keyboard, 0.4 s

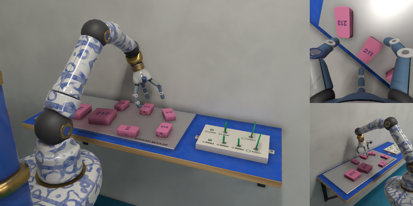R -25 516 1235, 32 94 -11, -90 34 28, 116, tips 0 -66 147, 57 33 147, -58 33 147. Base. Camera 584, 0 40 92, 100 0 0

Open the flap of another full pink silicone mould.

> d7 r14 s19 i1 j2 x7 thumb 0 4 1 index -6 -3 0 middle 7 -4 0
